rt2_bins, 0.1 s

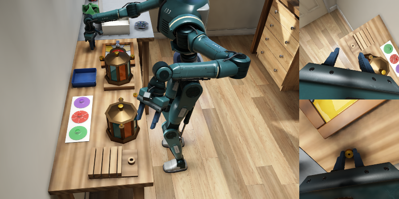R 590 -339 15, 0 0 -100, 25 97 0, 25. L 257 622 273, 29 31 -90, 73 -68 0, 60. Base. Camera 286 1304 1033, -4 -73 -69, -100 6 0

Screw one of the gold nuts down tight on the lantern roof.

0 128 128 128 128 128 128 214 128 128 128 128 128 128 116 128 128 128
